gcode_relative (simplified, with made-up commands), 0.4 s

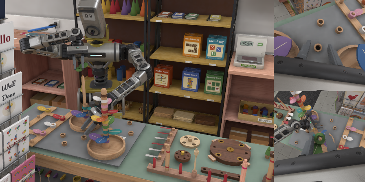R 425 -56 1202, 71 13 -69, 18 -98 0, 30. L 619 -12 925, 33 -64 -69, -89 -45 -1, 47. Base. Camera 2018 259 1800, -91 0 -42, 0 100 0

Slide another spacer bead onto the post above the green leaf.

T1 G91 G1 X35.6 Y21.2 Z-5.4 A-0.2 B0.0 C-0.1 S0.0
T2 G91 G1 X3.1 Y-6.8 Z-26.7 A-0.3 B0.4 C-0.5 S47.4
